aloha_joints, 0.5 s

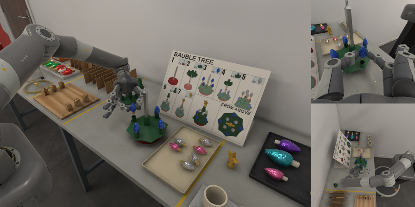R joints -49 78 -44 64 -53 133 173, 542 80 108, -48 -83 -28, -87 50 0, 20, tips 0 -23 176, 30 105 172, 0 20 178, -30 110 169. Torso joints 744. Base. Camera 127 -452 571, 60 57 -56, 68 -73 -2
[-0.860, 1.369, -0.776, 1.118, -0.918, 2.314, 3.013, 0.13, 0.000, -0.023, 0.176, 0.030, 0.105, 0.172, 0.000, 0.020, 0.178, -0.030, 0.110, 0.169, 0.744, 0.000, 0.000, 0.000]

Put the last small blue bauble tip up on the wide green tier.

[-0.865, 1.383, -0.791, 1.114, -0.892, 2.306, 3.010, 0.03, 0.000, -0.019, 0.175, 0.030, 0.111, 0.168, 0.000, 0.013, 0.176, -0.030, 0.111, 0.168, 0.744, 0.000, 0.000, 0.000]
